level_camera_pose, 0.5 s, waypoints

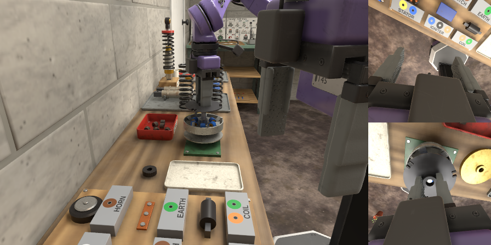R 51 218 681, 0 100 0, -30 0 96, 26. L 104 111 210, 0 100 -1, -18 1 98, 94. Base. Camera 352, 0 38 92, 100 1 0
R513555420500600500470500596026 L526528303500600499482501598094 B500500500

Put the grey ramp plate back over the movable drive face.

R513558420500600500471500596000
